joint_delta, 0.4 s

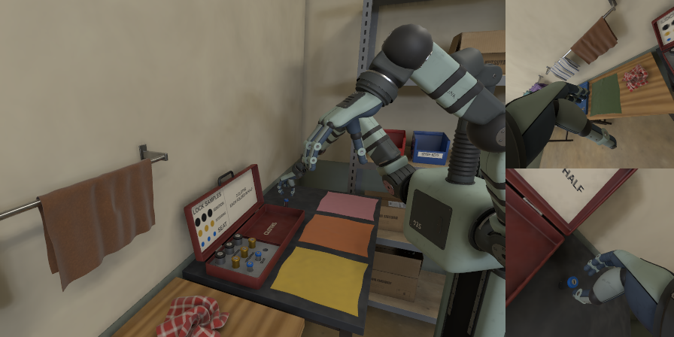R joints 153 23 -52 110 -14 1 -5, 385 -578 80, 0 0 -100, 73 -69 -1, 37, tips 13 15 105, 19 64 105, 6 64 105, -9 34 55. L joints 158 1 23 39 74 -69 -61, 520 212 472, 0 0 -100, -100 0 0, 81, tips 13 10 103, 18 -89 104, 3 -89 105, -11 -90 102. Torso joints 599. Base. Camera 734 672 616, -14 -94 -30, -99 16 -2

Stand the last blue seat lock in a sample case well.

R492506504501501511499501t500500500i500500500m500500500r500500500 B500500500
